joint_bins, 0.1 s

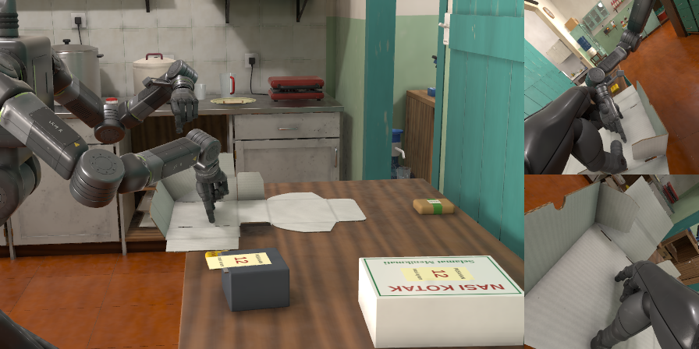R joints 50 24 -59 84 72 -63 -48, 483 -19 13, 15 0 -99, 1 100 0, 68, tips 13 -10 123, 12 102 124, 6 44 73, -10 41 65, -21 39 59. L joints 33 39 -14 107 100 -87 -47, 400 155 194, 1 -38 -93, -4 93 -38, 29, tips 16 -16 107, 16 -77 107, 6 -44 74, -10 -40 66, -22 -39 60. Torso joints 307. Base. Camera 505 -1779 543, 6 97 -24, 100 -7 -1

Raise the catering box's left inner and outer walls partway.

128 128 128 128 128 128 128 172 128 128 128 128 128 128 128 128 128 128 128 128 128 128 128 128 128 128 128 128 128 128 77 128 128 128 128 128 128 128 128 128 128 128 128 128 128 128 128 128 128 128
